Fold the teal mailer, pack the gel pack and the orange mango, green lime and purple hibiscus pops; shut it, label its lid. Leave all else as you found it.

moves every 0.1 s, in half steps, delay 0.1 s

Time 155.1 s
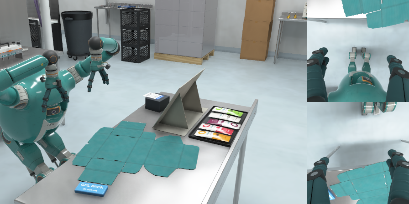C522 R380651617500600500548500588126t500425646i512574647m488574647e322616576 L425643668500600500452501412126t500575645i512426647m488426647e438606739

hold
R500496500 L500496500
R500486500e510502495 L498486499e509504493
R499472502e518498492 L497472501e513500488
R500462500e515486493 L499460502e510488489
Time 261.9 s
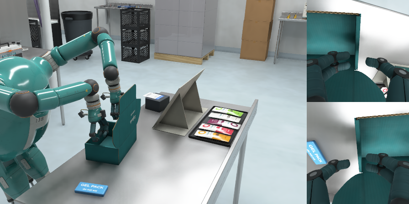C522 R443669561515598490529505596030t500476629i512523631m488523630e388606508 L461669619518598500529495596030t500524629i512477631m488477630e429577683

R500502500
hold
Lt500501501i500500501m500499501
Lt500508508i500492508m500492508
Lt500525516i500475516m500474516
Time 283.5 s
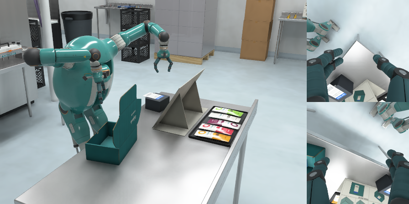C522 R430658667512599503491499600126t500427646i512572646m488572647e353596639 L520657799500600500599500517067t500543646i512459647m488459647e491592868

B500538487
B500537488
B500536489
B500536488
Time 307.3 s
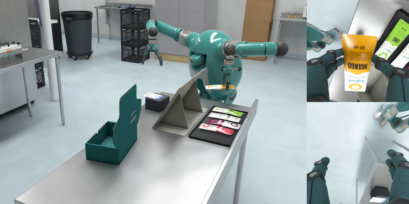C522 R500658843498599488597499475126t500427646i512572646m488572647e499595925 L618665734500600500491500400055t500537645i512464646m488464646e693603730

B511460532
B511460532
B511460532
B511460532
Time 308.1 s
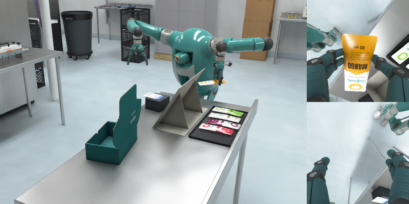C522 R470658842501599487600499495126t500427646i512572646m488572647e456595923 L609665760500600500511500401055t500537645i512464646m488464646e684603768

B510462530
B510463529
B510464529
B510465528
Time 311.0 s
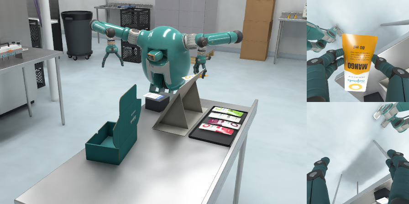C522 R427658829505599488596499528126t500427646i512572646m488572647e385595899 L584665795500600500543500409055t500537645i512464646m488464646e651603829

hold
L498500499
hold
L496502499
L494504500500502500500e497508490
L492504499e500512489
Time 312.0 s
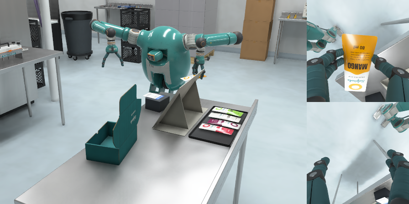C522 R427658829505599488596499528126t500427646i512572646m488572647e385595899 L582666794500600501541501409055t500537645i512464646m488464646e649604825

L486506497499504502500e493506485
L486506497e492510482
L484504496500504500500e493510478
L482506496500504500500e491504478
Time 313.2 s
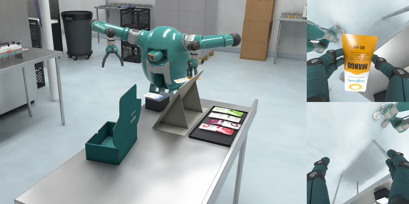C522 R427658829505599488596499528126t500427646i512572646m488572647e385596899 L571670792499600502531502405055t500537645i512464646m488464646e642604811

L485500495500506500500e481478482
L485502495e483470488
L489502496502502501500e484470492
Le491486495
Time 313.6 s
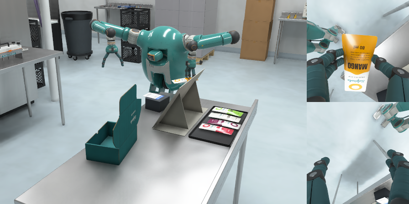C522 R427658829505599488596499528126t500427646i512572646m488572647e385595899 L567671790499600503527503404055t500537645i512464646m488464646e638599807

L496500499500502500500e499512491
L493498495499504502500e503540486
L487500495i500506500e500558477
L482500491500506500500e495574466
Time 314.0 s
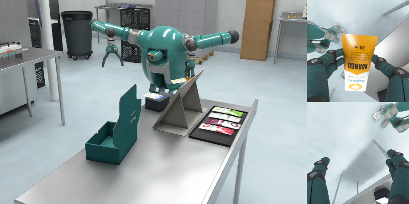C522 R427658829505599488596499528126t500427646i512572646m488572647e385595899 L565671790499600503525504403055t500537645i512464646m488464646e638600805

L478496485500510500500e485568460
L475494480502510501500e479548465
L476492478502508501500e477512470
L482486479502506501500e481476482
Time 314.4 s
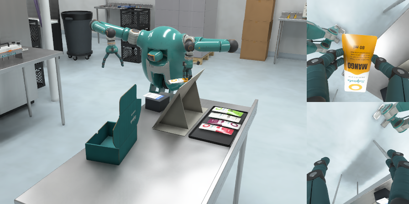C522 R427658829505599489596498528126t500427646i512572646m488572647e385596899 L561671787499600505520505402056t500537645i512464647m488464647e635614798

L490488481e486462491
L494488483502502501500e489466496
L495490485e491470497
L495484483e492468499
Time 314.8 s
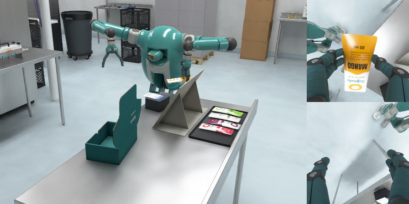C522 R427658829505599488596499528126t500427646i512572646m488572647e385596899 L558669783499600506517506402056t500537645i512464647m488464647e632608794

L498486487e495470502
L498486487e495472502
L500488487502500501500e495476502
L501484485502498501500e497478503
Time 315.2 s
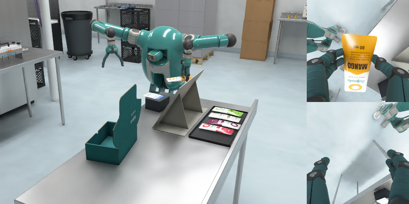C522 R427658829505599489596498528126t500427646i512572646m488572647e385596899 L557666780499600506516507402056t500537645i512464647m488464647e630602794

L502488488e497480503
L502488490e499482504
L502488490500498500500e499484504
L503488491e499486504
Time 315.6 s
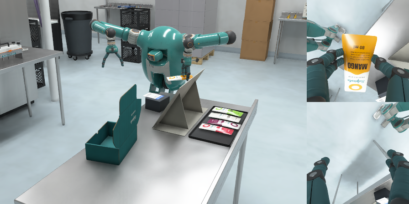C522 R427658829505599488596499528126t500427646i512572646m488572647e385596899 L558663777499600507517508402056t500537645i512464647m488464647e629598795

L503490492502498501500e501486504
L503490492e501488504
L503490492500498500500e501490504
L505490493500498500500e499492504
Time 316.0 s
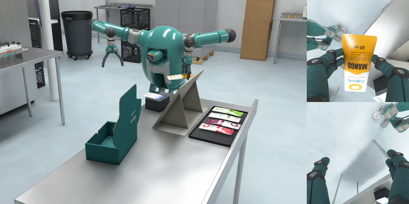C522 R427658829505599488596499528126t500427646i512572646m488572647e385595899 L558660775498600508519508402056t500537645i512464647m488464647e629595796

L504490495500498500500e501490504
L503492497500498500500e501492504
L501494496500498500500e499494502
L501496496e499496502
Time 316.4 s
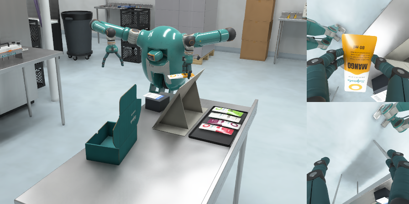C522 R427658829505599488596499528126t500427646i512572646m488572647e385595899 L559658774498600508520508402056t500537645i512464647m488464647e629593797

L501494496500498500500e501494503
L501496498e501496503
L501496498
hold
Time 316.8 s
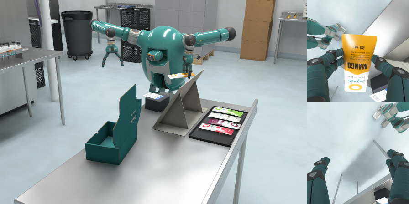C522 R427658829505599488596499528126t500427646i512572646m488572647e385595899 L559657773498600508521508403056t500537645i512464647m488464647e629592797

hold
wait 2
B501499501
B503497503
B506495506
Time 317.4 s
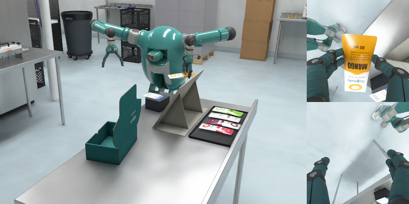C522 R427658829505599488596499528126t500427646i512572646m488572647e385596899 L559657773498600508521508403056t500537645i512464647m488464647e629592797

B509492508
B511489511
B513487513
B516485515
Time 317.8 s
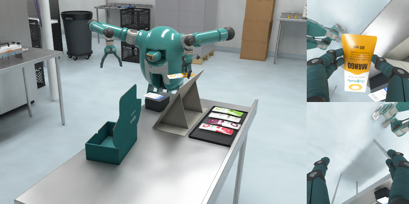C522 R424658824505599488595499530126t500427646i512572646m488572647e380596894 L558657772498600508524508403056t500537645i512464647m488464647e627592798

B518483518
B520482520
B523480522
B525477524
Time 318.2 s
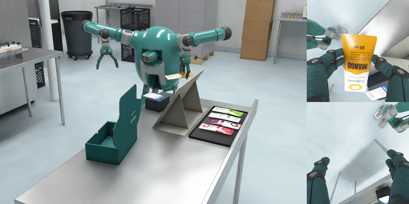C522 R417658815506599489594499535126t500427646i512572646m488572647e370596882 L554657770498600508529508405056t500537645i512464647m488464647e622592799

B527475526
B529473528
B531472530
B533471532
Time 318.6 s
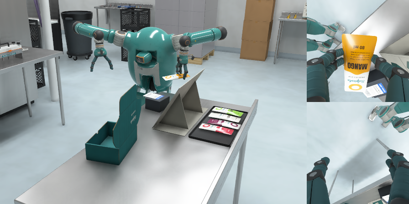C522 R409658801506599489591499542126t500427646i512572646m488572647e357596864 L549657766497600508536508407056t500537645i512464647m488464647e614592801

B534469533
B535468535
B537467536
B539465537
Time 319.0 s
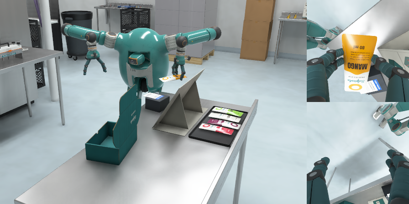C522 R400658781507599490586499551126t500427646i512572646m488572647e342596839 L542657761496600508545508411056t500537645i512464647m488464647e604592802

B540464538
B541464539
B541463540
B542462541
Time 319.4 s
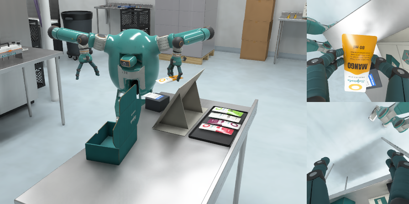C522 R392658758509599491579499561126t500427646i512572646m488572647e327596808 L536657754496600507555508417056t500537645i512464647m488464647e592592802

B543462541
B543462541
B543462542
B544461542
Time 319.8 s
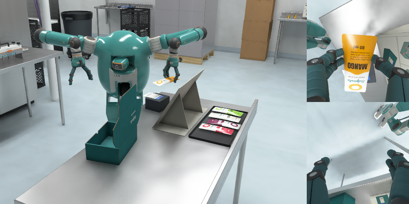C522 R387658735510599492572499569126t500427646i512572646m488572647e316596774 L530657747495600507564508424056t500537645i512464647m488464647e579592800

B544461542
B543462541
B542462541
B542462540
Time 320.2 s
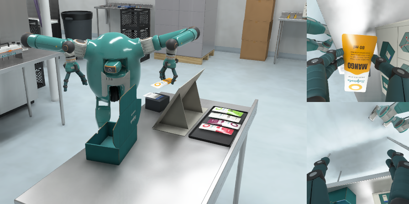C522 R384658704511599493562499579126t500427646i512572646m488572647e309596737 L524657737494600506574508433056t500537645i512464647m488464647e567592797

B541463540
B540464539
B540465538
B539466537
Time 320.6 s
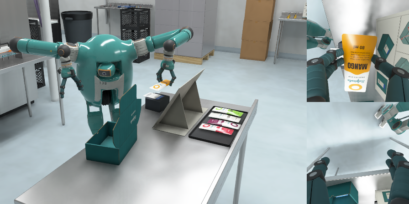C522 R385658678511599495552499586126t500427646i512572646m488572647e307596702 L520657727493600505582508443056t500537645i512464647m488464647e555592792

B537467535
B535468534
B534469533
B532471532
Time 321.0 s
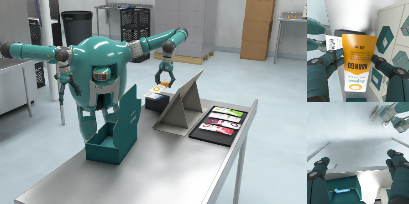C522 R388658657512599496543499590126t500427646i512572646m488572647e308596670 L518657720493600504587508451056t500537645i512464647m488464647e546592787

L502500501 B530472530
B529474527
B527476525
B524478524
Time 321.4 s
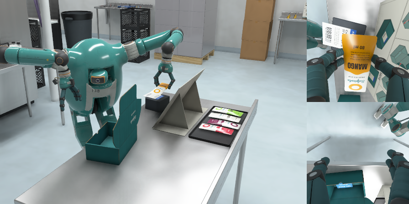C522 R394658636512599497534499594126t500427646i512572646m488572647e312596644 L517657711492600504591508460056t500537645i512464647m488464647e538592782

B522480522
B520481519
B517483517
B515486515
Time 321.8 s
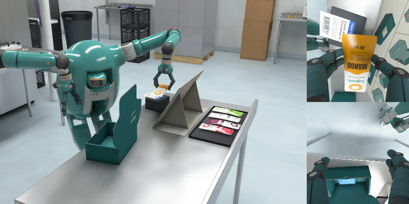C522 R399658623512599498527499596126t500427646i512572646m488572647e317596624 L517657706492600503594508467056t500537645i512464647m488464647e533592778

B513488513
B510490510
B508493508
B505495505
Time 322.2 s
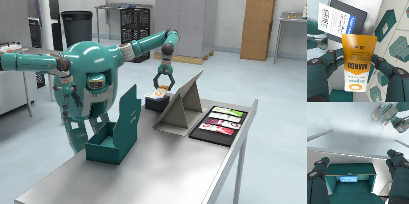C522 R402658615512599498523499597126t500427646i512572646m488572647e320596613 L516657703492600503595508470056t500537645i512464647m488464647e530592775

B503497503
hold
hold
hold
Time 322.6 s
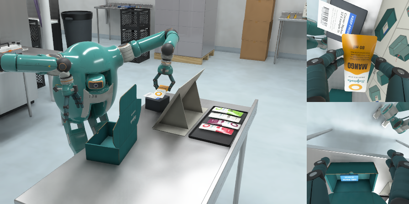C522 R403658613513599499522499597126t500427646i512572646m488572647e321596610 L516657702492600503595508471056t500537645i512464647m488464647e529592774

L467502469
L433506437
L419508426
L419506426
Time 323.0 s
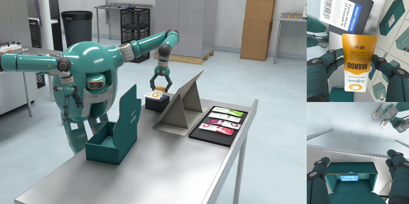C522 R403658613512599498523499597126t500427646i512572646m488572647e321596611 L509658696492600503595508471056t500537645i512464647m488464647e531591766

L420506428e504488389
L420506428e497488390
L420506428e489490390
L420508428
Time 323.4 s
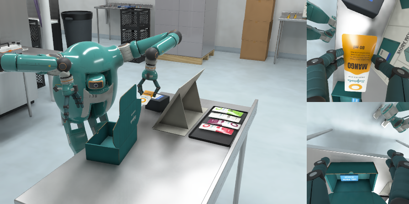C522 R403658613512599498522499597126t500427646i512572646m488572647e321596610 L492660680492600503595508471056t500537645i512464647m488464647e533589742

L422504427t500491499i500507498m500508498
L422506427
L425508426e458502400
L430508423497498501500e453502408
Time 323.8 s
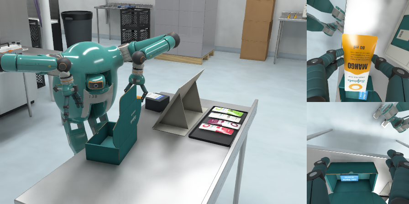C522 R403658613512599498522499597126t500427646i512572646m488572647e321596610 L477661666492600503595508471055t500537645i512465646m488464646e527589717

L438508418e449508413
L449510413499500502500e447514419
L460510407e444518424
L467510403e442522430
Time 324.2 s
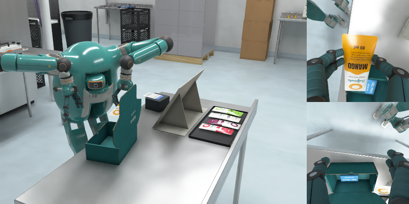C522 R403658613512599499522499597126t500427646i512572646m488572647e321596610 L461663646492600503596509472055t500537645i512465646m488464646e516591698

L473512399e437526432
L478510396e433522439
L485510401
L491508407
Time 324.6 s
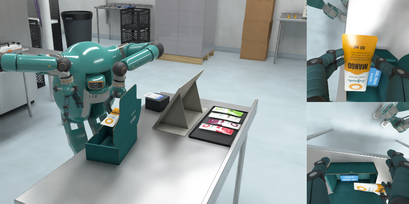C522 R403658613512599498522499597126t500427646i512572646m488572647e321596610 L454666624491600503596509472055t500537645i512465646m488464646e502596683

L499506415
L504504425
L504500455
hold
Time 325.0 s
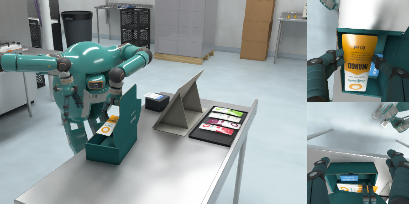C522 R403658613512599498522499597126t500427646i512572646m488572647e321596610 L453667606491600503596509472055t500537645i512465646m488464646e486603673

L503498499
hold
L502504501
L502524501
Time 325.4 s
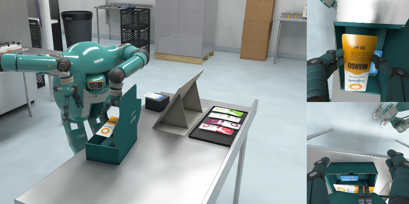C522 R403658613512599498522499597126t500427646i512572646m488572647e321596610 L453667604492600503596509472055t500537645i512465646m488464646e484604672

L502548501
L500562500e499530496
L498564499e497530497
L498560499e497532497
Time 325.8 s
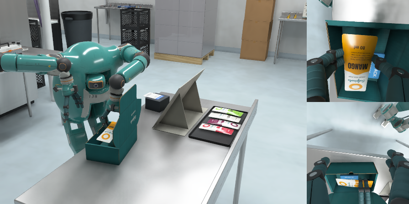C522 R403658613512599499522499597126t500427646i512572646m488572647e321596610 L453674604492600503596509472055t500537645i512465646m488464646e485608672

L497556501e497530497
L497548501
L500536500
L500530500
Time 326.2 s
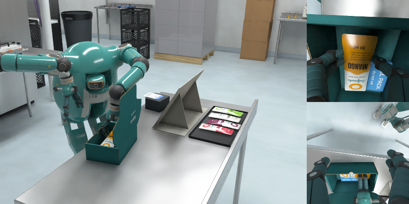C522 R403658613512599499522499597126t500427646i512572646m488572647e321596610 L453688604492600503596509472055t500537645i512465646m488464646e484615671

L500524500
L500514500
hold
hold
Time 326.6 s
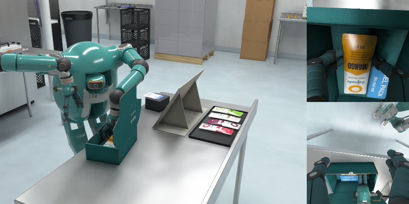C522 R403658613513599498522499597126t500427646i512572646m488572647e321596611 L453693604492600502596508472055t500537645i512465646m488464646e483618671

Rt500508500i500491500m500492500 Lt500495500i500503500m500504500
Rt500512500i500487500m500488500 Lt500499500i500501500m500501500
Rt500511500i500488500m500489500 Lt500502500i500499500m500499500
Rt500508500i500489500m500489500 Lt500503500i500497500m500497500
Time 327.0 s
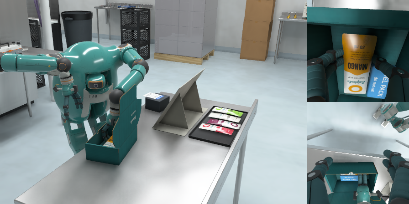C522 R403658613512599499522499597109t500436646i512562647m488562647e321596610 L453693604492600502596508472057t500538645i512464646m488463646e483618671

Rt500506500i500488500m500489500 Lt500504500i500496500m500496500
Rt500505500i500488500m500489500 Lt500504500
Rt500506499i500488500m500489500 Lt500505501i500497500m500497500
Rt500507499i500495500m500490500 Lt500506501i500497500m500497500
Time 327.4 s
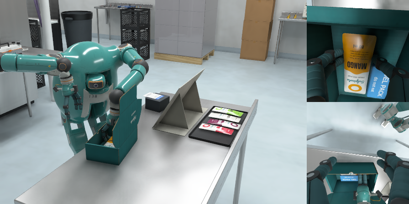C522 R403658613512599499522499597090t500443646i512550647m488551647e321596610 L453693604492600502596508472060t500538645i512461646m488461646e483618671

Rt500508500i500495500m500496500 Lt500507501
Rt500509500m500496500 Lt500507500i500497499
Rt500499500i500499500m500499500 Lt500507500m500498499
Rt500501500i500496500m500495500 Lt500507500
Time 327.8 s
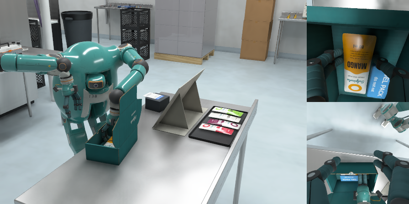C522 R403658613513599498522499597072t500453646i512542647m488543647e321596610 L453693604492600502596508472064t500541645i512460646m488459646e483618671

Rt500503500i500499500m500499500
Rt500505500 Lt500506500i500498500
Rt500500499 Lm500499500
Rt500503500i500498500m500498500
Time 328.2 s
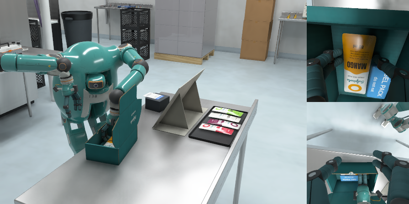C522 R403658613513599498522499597069t500455646i512541647m488541647e321596610 L453693604492600502596508472068t500544645i512459645m488458645e483618671

Ri500501500m500501500 Lt500504501
Rt500504500i500498500m500498500
Rt500501500i500501500m500501500 L500496500t500503501
L502482501i500499500
L504454499i500500501m500501501
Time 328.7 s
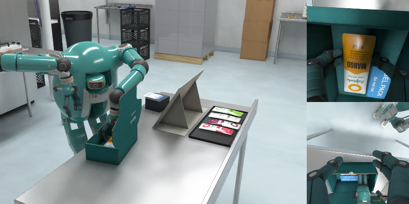C522 R403658613512599499522499597066t500458645i512540647m488540647e321596610 L453693604492600502596508472070t500546646i512458646m488458645e483618671

L504424499t500495500i500504501m500504501
L502410505t500490499i500507500m500507500e511444506
L502412513t500500499i500500501m500500501e515440512
R511502510499490502500 L502426535500504500500t500501500
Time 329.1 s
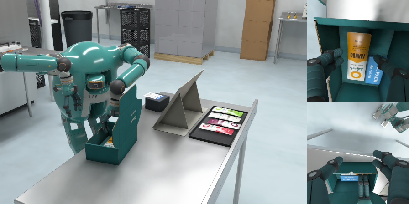C522 R403658613513599498522499597066t500457645i512541647m488541647e321596610 L454678604492600502596509472064t500542646i512461646m488461646e485609672

R530504530499472504500 L502446560501506498500t500502500
R546504544499460504500 L506468583501506498500i500498500m500498500
R549502548499456504500 L511478598499506497500e574458555
R546504549496456505500 L520486603499508497500e574464561
